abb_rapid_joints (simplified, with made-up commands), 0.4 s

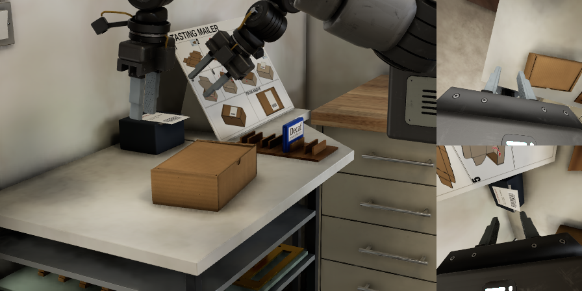R joints 105 34 -121 96 -30 -19 50, 708 -191 1073, 68 28 -68, -70 -2 -71, 45. L joints 121 30 -116 107 -72 14 -8, 538 237 1120, 14 2 -99, 13 -99 0, 35. Torso joints 802. Camera -226 1183 1403, 52 -81 -28, -84 -54 -3
T_ROB_R: MoveAbsJ [105.4,33.6,-120.7,96.1,-29.8,-19.1,50.0], v10, fine, tool0;
T_ROB_R: g_MoveTo 45.0;
T_ROB_L: MoveAbsJ [120.7,30.2,-116.3,107.4,-71.6,14.2,-7.5], v10, fine, tool0;
T_ROB_L: g_MoveTo 35.2;
Set_torso [802.4];

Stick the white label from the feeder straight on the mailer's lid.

T_ROB_R: MoveAbsJ [97.9,26.2,-122.6,84.4,-25.7,-20.4,48.9], v200, fine, tool0;
T_ROB_L: MoveAbsJ [120.9,30.2,-116.2,107.6,-71.7,14.4,-7.3], v10, fine, tool0;
Set_torso [801.5];
